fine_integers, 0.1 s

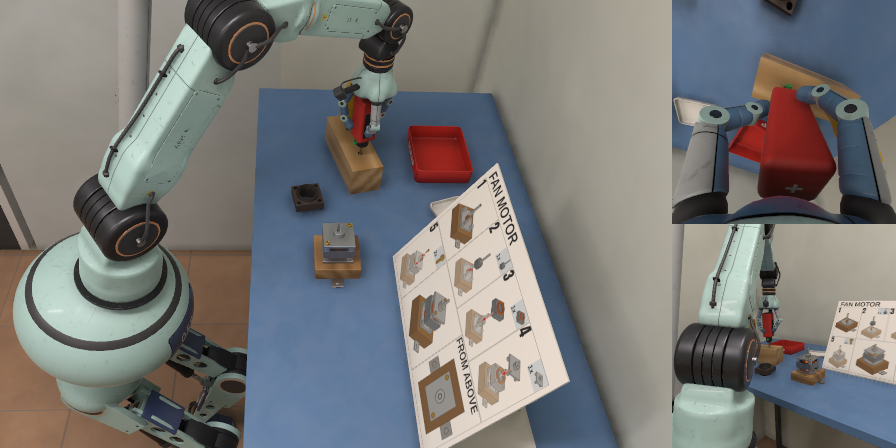R 351 372 152, -4 0 -100, -26 97 1, 39, tips 0 -24 144, 34 4 146, -16 18 144. Base. Camera 356 -683 998, -3 67 -74, 99 12 7
35145,37224,15194,4083,-30780,-153,3874,0,-2413,14386,3358,450,14592,-1627,1779,14401,0,0,0

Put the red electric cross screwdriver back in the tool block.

35042,37231,15195,4081,-30783,-155,2359,0,-1011,13790,457,-648,13293,373,582,13201,0,-1,-1
